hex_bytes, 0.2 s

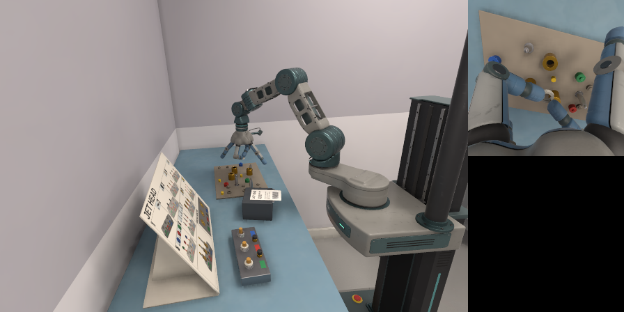R 13 480 1198, -3 100 1, -44 0 -90, 13, tips 0 -16 128, 117 0 144, 0 16 127, -113 0 147. Base. Camera 568, -2 35 94, 100 6 0

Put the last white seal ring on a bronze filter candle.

8EAA2F7B880480A861F0B8008008008108007F38008008007EA8007F4800800800
